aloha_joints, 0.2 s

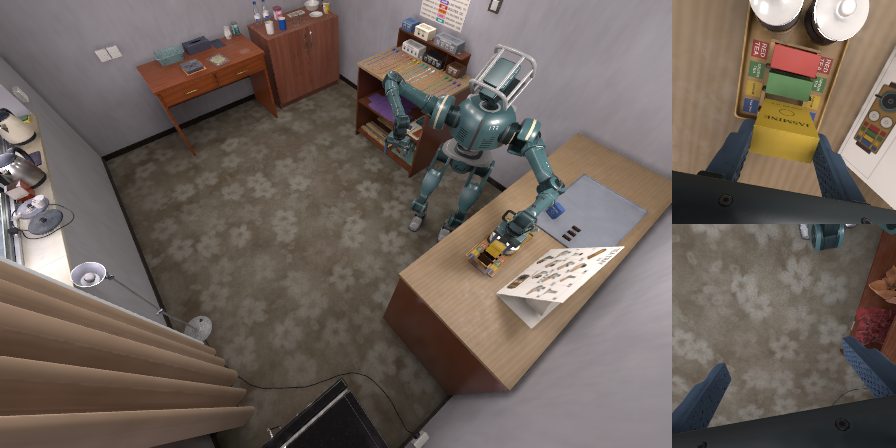R joints -7 111 12 128 109 -81 39, 325 -342 204, 0 0 -100, 0 100 0, 110. L joints 83 35 -70 58 76 -101 0, 599 305 162, 1 0 -100, 35 94 0, 55. Torso joints 366. Base. Camera 1489 2 1298, -45 -30 -84, -52 86 -3
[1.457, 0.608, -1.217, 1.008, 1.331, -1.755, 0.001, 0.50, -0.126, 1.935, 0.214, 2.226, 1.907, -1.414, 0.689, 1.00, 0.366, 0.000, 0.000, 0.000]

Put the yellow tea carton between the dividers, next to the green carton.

[1.443, 0.609, -1.213, 1.003, 1.334, -1.744, -0.005, 0.46, -0.125, 1.935, 0.214, 2.226, 1.907, -1.414, 0.690, 1.00, 0.366, 0.000, 0.000, 0.000]
